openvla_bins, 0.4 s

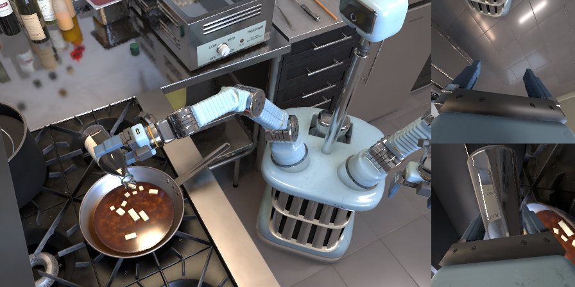R -286 39 1035, -90 42 -7, 16 49 85, 74. L 537 149 1093, 0 63 78, 95 25 -19, 94. Camera 1139, 0 -63 -78

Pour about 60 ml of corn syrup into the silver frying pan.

128 127 127 138 123 133 174 128 128 128 128 128 128 255
